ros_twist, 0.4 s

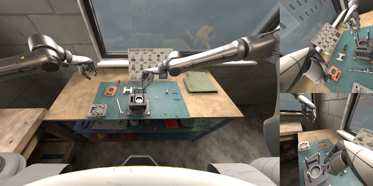R 557 -27 229, -36 30 -88, 69 72 -3, 0, tips 17 40 134, 17 63 135, 7 49 68, -11 46 60. L 574 290 297, 0 0 -100, -82 58 0, 11, tips 15 -31 134, 17 -70 135, 7 -47 80, -11 -44 71. Base. Head 0 50. Camera 133 1 666, 64 0 -77, 0 -100 0

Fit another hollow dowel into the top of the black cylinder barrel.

right_twist: {linear: {x: 0.003, y: 0.000, z: -0.119}, angular: {x: 0.00, y: 0.00, z: 0.00}}
right_gripper: {position: 0.000}
right_thumb: {thumb_x: 0.000, thumb_y: 0.000, thumb_z: 0.000}
right_index: {index_x: 0.000, index_y: 0.000, index_z: 0.000}
right_middle: {middle_x: 0.000, middle_y: 0.000, middle_z: 0.000}
right_ring: {ring_x: 0.000, ring_y: 0.000, ring_z: 0.000}
left_twist: {linear: {x: 0.000, y: 0.000, z: 0.000}, angular: {x: 0.00, y: 0.00, z: 0.00}}
left_gripper: {position: 0.011}
left_thumb: {thumb_x: 0.000, thumb_y: 0.000, thumb_z: 0.000}
left_index: {index_x: 0.000, index_y: 0.000, index_z: 0.000}
left_middle: {middle_x: 0.000, middle_y: 0.000, middle_z: 0.000}
left_ring: {ring_x: 0.000, ring_y: 0.000, ring_z: 0.000}
cmd_vel: {linear: {x: 0.000, y: 0.000}, angular: {z: 0.000}}
head: {pan: 0.00, tilt: 0.00}
